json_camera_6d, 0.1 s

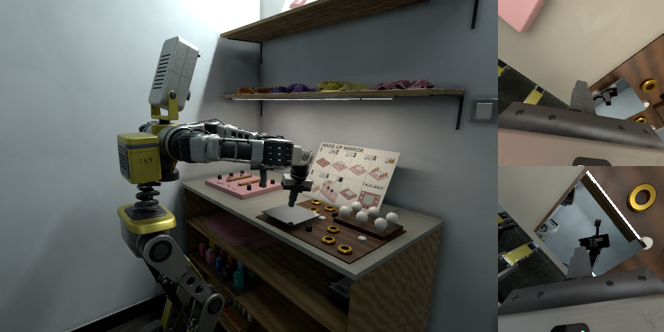R 172 152 1176, -15 90 42, 98 9 16, 0. L 70 88 1339, 5 99 13, 95 -1 -32, 0. Base. Camera 493, -1 -97 -22
{"right": {"position": [0.172, 0.152, 1.176], "rotation": [-0.106, -0.436, 0.894, 0.982, 0.093, 0.162], "gripper": 0.000}, "left": {"position": [0.070, 0.088, 1.339], "rotation": [0.318, -0.138, 0.938, 0.947, -0.006, -0.322], "gripper": 0.000}, "base": [0.000, 0.000, 0.000]}

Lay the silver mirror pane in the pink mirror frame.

{"right": {"position": [0.198, 0.159, 1.155], "rotation": [0.283, -0.468, 0.837, 0.957, 0.200, -0.212], "gripper": 0.000}, "left": {"position": [0.090, 0.109, 1.318], "rotation": [-0.044, -0.102, 0.994, 0.989, -0.147, 0.029], "gripper": 0.000}, "base": [0.000, 0.000, 0.000]}
